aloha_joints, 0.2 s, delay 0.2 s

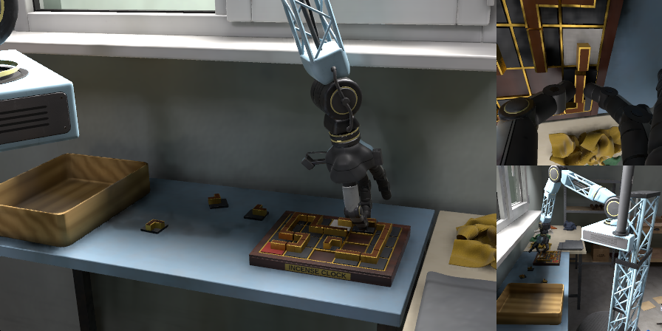R joints -5 63 -5 98 20 5 -53, 784 4 57, 25 -3 -97, 78 60 18, 9, tips 0 -17 176, 30 106 172, 0 15 178, -30 94 176. Torso joints 693. Camera -61 -992 624, 47 82 -33, 86 -51 -3
[-0.087, 1.092, -0.088, 1.715, 0.349, 0.092, -0.932, 0.06, 0.000, -0.017, 0.176, 0.030, 0.106, 0.172, 0.000, 0.015, 0.178, -0.030, 0.094, 0.176, 0.693]

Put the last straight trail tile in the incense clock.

[-0.084, 1.096, -0.086, 1.713, 0.349, 0.090, -0.933, 0.06, 0.000, -0.018, 0.176, 0.030, 0.106, 0.172, 0.000, 0.015, 0.178, -0.030, 0.094, 0.176, 0.692]
